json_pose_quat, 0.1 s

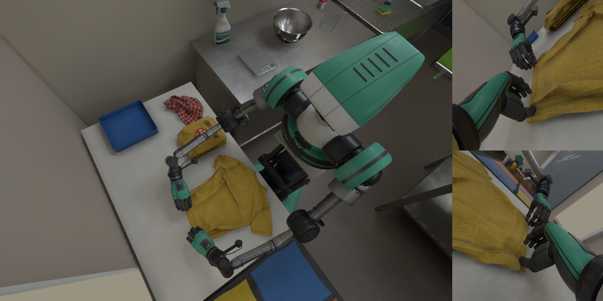R 600 -107 847, 18 33 -93, 11 93 35, 29, tips 15 24 125, 21 69 125, 4 69 125, -12 70 121, -27 71 109. L 625 51 844, 17 -34 -92, -9 93 -36, 29, tips 15 -25 124, 21 -69 125, 4 -69 125, -12 -69 122, -28 -72 109. Base. Camera 613 160 1916, -28 -34 -90, -83 55 5
{"right": {"position": [0.600, -0.107, 0.847], "rotation": [0.077, 0.071, 0.979, 0.174], "gripper": 0.029, "thumb": [0.015, 0.024, 0.125], "index": [0.021, 0.069, 0.125], "middle": [0.004, 0.069, 0.125], "ring": [-0.012, 0.070, 0.121], "little": [-0.027, 0.071, 0.109]}, "left": {"position": [0.625, 0.051, 0.844], "rotation": [0.075, -0.059, 0.979, -0.179], "gripper": 0.029, "thumb": [0.015, -0.025, 0.124], "index": [0.021, -0.069, 0.125], "middle": [0.004, -0.069, 0.125], "ring": [-0.012, -0.069, 0.122], "little": [-0.028, -0.072, 0.109]}, "base": [0.000, 0.000, 0.000]}

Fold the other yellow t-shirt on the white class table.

{"right": {"position": [0.601, -0.106, 0.844], "thumb": [0.015, 0.025, 0.125], "index": [0.021, 0.068, 0.125]}, "left": {"position": [0.626, 0.051, 0.842], "thumb": [0.015, -0.024, 0.125], "index": [0.021, -0.069, 0.126], "middle": [0.004, -0.069, 0.126]}}
